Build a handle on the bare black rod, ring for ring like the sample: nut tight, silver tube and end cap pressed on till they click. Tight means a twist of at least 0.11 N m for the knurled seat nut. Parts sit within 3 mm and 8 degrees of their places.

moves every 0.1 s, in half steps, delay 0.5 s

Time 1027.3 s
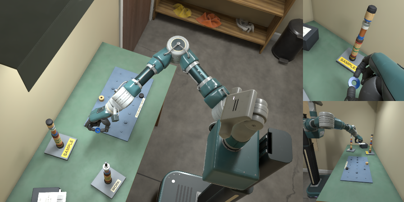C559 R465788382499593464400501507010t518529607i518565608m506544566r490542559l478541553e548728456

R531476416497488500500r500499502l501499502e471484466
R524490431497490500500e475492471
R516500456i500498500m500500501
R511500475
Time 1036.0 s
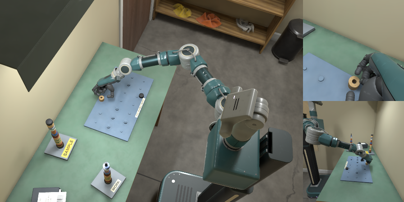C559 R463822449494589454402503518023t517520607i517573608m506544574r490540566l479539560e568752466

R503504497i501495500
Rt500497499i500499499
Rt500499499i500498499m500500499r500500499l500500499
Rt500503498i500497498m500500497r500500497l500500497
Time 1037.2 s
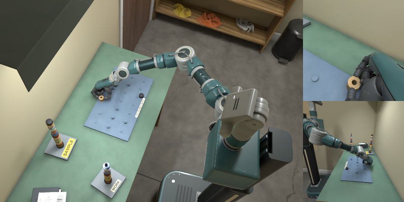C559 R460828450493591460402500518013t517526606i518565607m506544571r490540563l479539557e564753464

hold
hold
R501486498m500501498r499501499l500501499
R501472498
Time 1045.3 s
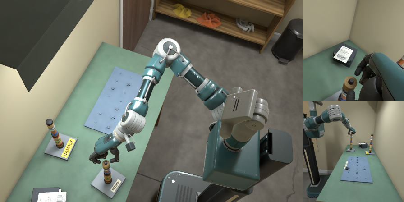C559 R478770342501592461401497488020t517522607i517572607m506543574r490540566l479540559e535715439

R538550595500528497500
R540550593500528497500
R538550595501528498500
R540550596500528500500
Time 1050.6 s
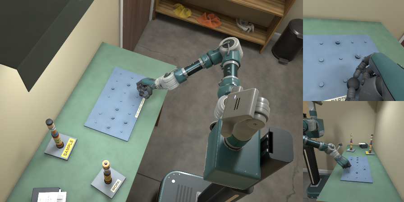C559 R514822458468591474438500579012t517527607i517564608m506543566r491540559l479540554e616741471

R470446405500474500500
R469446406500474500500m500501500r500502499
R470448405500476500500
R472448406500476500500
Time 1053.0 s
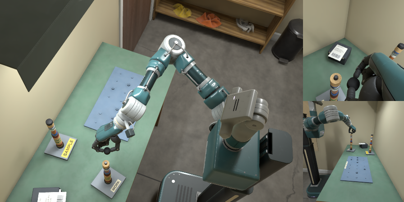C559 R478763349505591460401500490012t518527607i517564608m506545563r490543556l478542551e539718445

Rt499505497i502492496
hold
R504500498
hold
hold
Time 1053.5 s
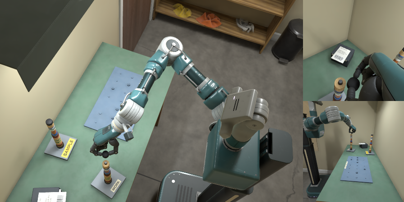C559 R477763346505591459401500488012t518527607i517564608m506545563r490543556l478542551e537718443

hold
R501500483
R503502469
R504504461
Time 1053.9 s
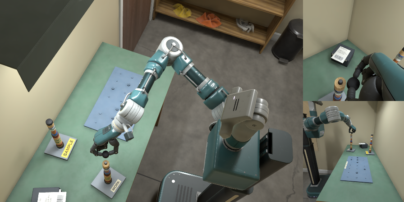C559 R478763347505591459401500488012t517527607i518565608m506545563r490543556l478542551e537718443

R504506464
R504508477
R503512490e495498493
R503512497e498500499
R501510498
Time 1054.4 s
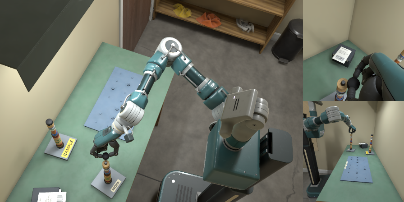C559 R478763344505591459401500488012t517527607i518565608m506545563r490543556l478542551e536718441

hold
hold
hold
Rt499503499i500496498
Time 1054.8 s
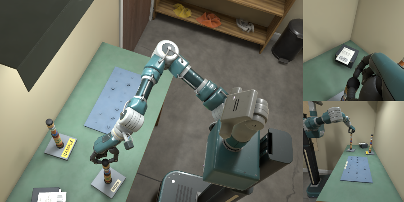C559 R478765339505591459401500488012t517527607i518565608m506545563r490543556l478542551e533718438

R500502497t500501500i500499500
Rt500499500i500501500
Rt500498500i500502500
Rt500497500i500503500
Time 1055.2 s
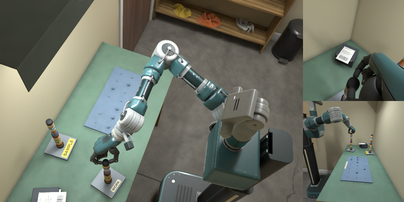C559 R478767339505591459401500488013t517527607i518565608m506545563r490543556l478542551e533718438

Rt499497500i500503500
Rt499497500i500503500
hold
R503494497t500501500i499501500m500499505r500499502l500500502
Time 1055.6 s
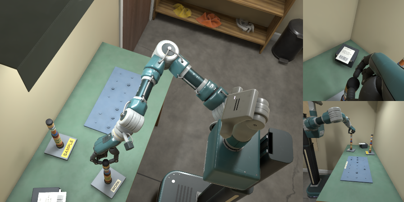C559 R478767339505591459401500488014t518526607i518565608m506545563r490543556l478542551e533718438

R503486497t500502499m500498507r500498506l501498505
R503482497m500498508r500499504l500499503
R505482497i500500499m500500506r500497504l501498505
R505486497r500498504l500499504
Rm500501502
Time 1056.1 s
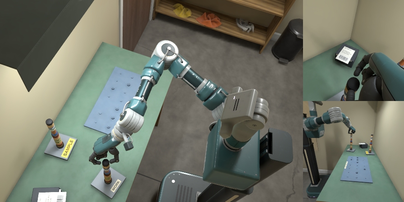C559 R478767339505591459401500488020t517522607i518569608m506545563r490543556l478542551e533718438

hold
Rt500502500i500498500m500500501r500501502l501500501
Rt501508500i501492500
Ri500497500
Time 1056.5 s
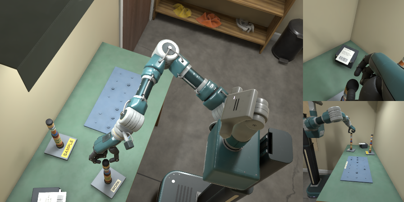C559 R478764339505591459401500488017t517524606i517569608m506543572r490541561l478540555e533717438

Rt501508497i501493497m500500498r500500499l500500499
Rt500499500i500497500m500500501r500500501l500500501
Rt499499501i500496501m500500501r500500501
Rt500499502i500497502l500500501
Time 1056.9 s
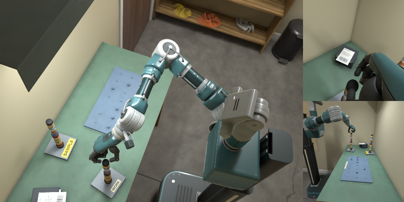C559 R478763339505591459401500488016t517525606i517568607m506544574r490540565l479539559e533717438

Rt500503501
Rt500503499i500498499l500500499
Rt501511495i502490495m500500498r500500498l500500498
Rt500501500i500499500m499500500r499500500l500500499
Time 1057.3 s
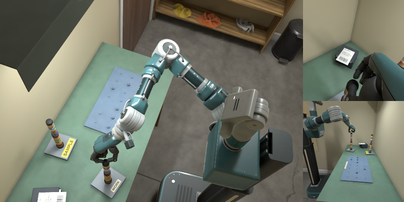C559 R478763339505591459401500488006t518532605i518561607m507544574r490540566l479539560e533717438

R503504497t500502499i500498499m500500499r500500499
R503510497t500496502i499505502m500500501r500500501l500500501
R500514497t500498501
R500514497
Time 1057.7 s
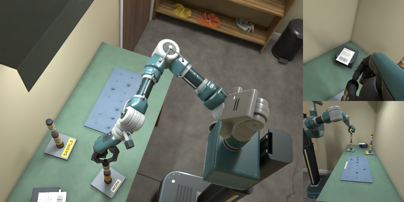C559 R478763339505591459401500488002t517534606i518558607m507544574r490540566l479539560e533717438

R503516497i500501501
R503520497t499499502
hold
Ri499501502
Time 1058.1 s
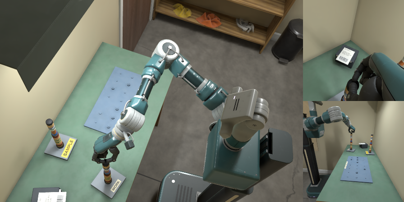C559 R478765339505591459401500488000t518536605i519557607m506544574r490540566l478539559e533718438

hold
Rt499502500i500498500m500500499r500500499l501500499
Rt500505499i501495499m500500497r500500497l501500497
R501506498t500507498i501494498
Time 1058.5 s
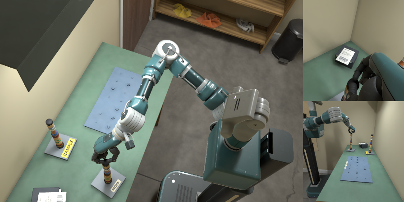C559 R478765339504591459401499488000t519536604i519558606m506544574r490540566l478539560e533718438

R504490498m500500498
R504474501t499498502i499503501
R511460509t498487503i498513502m500500502r500500502l500500502e516474508
R524464533t498481503i497519502e532478530
R538470555t499483502i498516501m500500502
R546474573t499489502m500500502r500500501l500500501
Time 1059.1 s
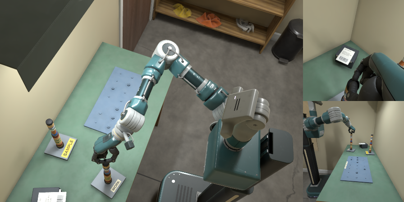C559 R478765339504591459401500488000t519540603i519554605m506544572r490540564l479539557e533718438

R550472578t500495500
R548474574501500498500
R544478566
R533482548
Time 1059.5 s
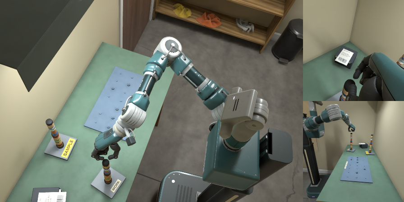C559 R480759342505591460401500488010t517530606i518566607m506544573r490540565l479539558e537714441

R521488531
R510494513
hold
R503500497
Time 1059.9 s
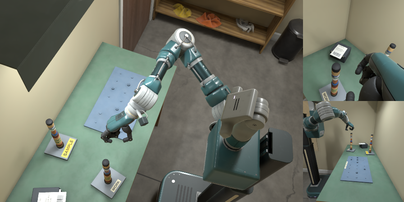C559 R490754358504591459401499488024t517519607i517574607m506544575r490540566l479539559e551715454

hold
hold
hold
hold
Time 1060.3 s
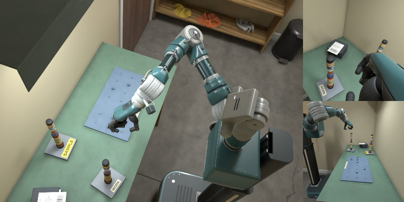C559 R495751366505591460401500488025t517519606i517574607m506544575r490540566l479539559e559717460

hold
hold
hold
hold
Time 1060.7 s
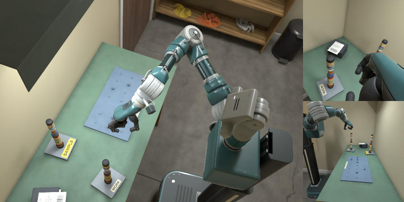C559 R495751366505591460401500488025t517519606i517574607m506544575r490540566l479539559e559717460

hold
hold
hold
hold
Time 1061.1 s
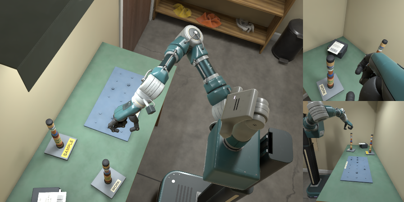C559 R495751366505591460401500488025t517519606i517574607m506544575r490540566l479539559e559717460

done
